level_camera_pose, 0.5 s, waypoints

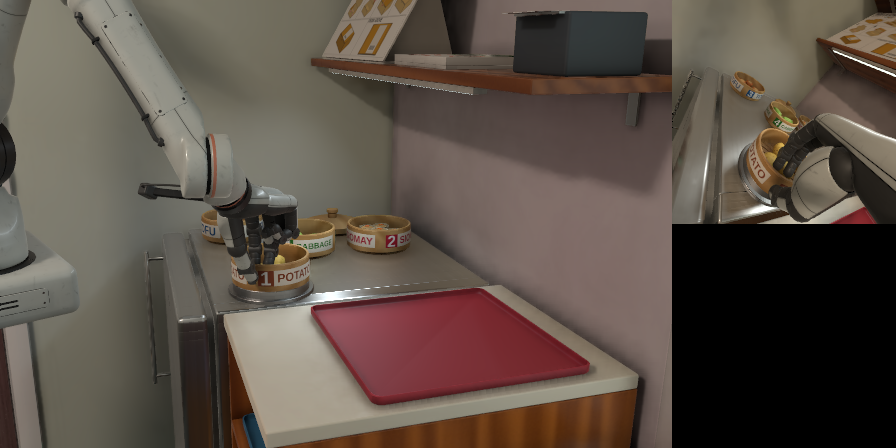R -136 372 1116, 9 96 27, 28 -28 92, 23, tips 21 44 176, 34 88 178, 9 88 178, -14 57 93, -31 56 84. Base. Camera 440, 0 26 97, 100 0 0
R466593529509596527528472592023t500500500i500500500m500500500r500500500l500500500 B500500500

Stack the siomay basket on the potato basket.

R467585531509596527528472592023l501500500
